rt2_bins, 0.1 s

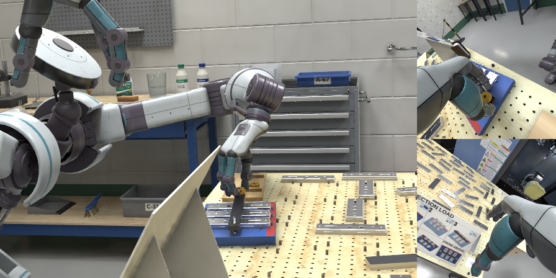R 561 -808 444, 0 0 -100, 100 0 0, 119, tips 21 -14 152, 30 130 154, 6 130 155. L 633 -21 72, 1 2 -100, 39 92 2, 37, tips 22 -29 153, 34 -85 154, 9 -87 154. Camera 944 -1650 521, -22 96 -19, 97 22 -6

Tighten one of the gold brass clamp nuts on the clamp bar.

0 128 128 128 128 128 128 0 128 128 128 128 128 128 128 128 128 128 128 128 128 128 160 176 128 128 128 128 128 128 128 128 128
